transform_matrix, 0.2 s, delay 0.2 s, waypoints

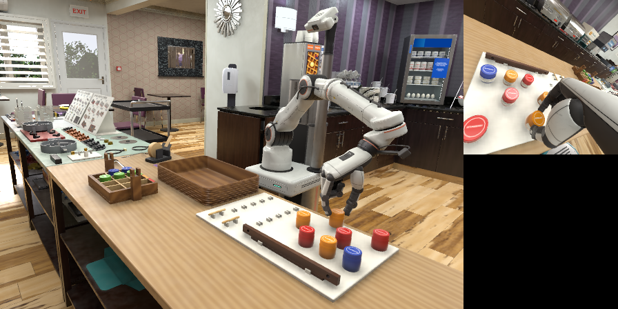R 456 539 854, -1 0 -100, 78 -62 0, 19, tips 22 38 177, 22 95 178, 9 61 95, -14 58 85, -30 57 76. Base. Camera 1314 938 1248, -68 -69 -25, -72 70 3
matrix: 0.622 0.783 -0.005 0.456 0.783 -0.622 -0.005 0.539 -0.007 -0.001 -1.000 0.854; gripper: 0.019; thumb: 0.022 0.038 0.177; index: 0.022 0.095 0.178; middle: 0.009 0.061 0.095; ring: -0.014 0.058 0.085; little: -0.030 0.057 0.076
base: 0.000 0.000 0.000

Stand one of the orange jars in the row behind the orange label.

matrix: 0.630 0.776 -0.007 0.456 0.776 -0.630 -0.003 0.540 -0.007 -0.003 -1.000 0.880; gripper: 0.004; thumb: 0.023 0.049 0.174; index: 0.024 0.083 0.175; middle: 0.009 0.061 0.091; ring: -0.014 0.059 0.081; little: -0.030 0.058 0.073
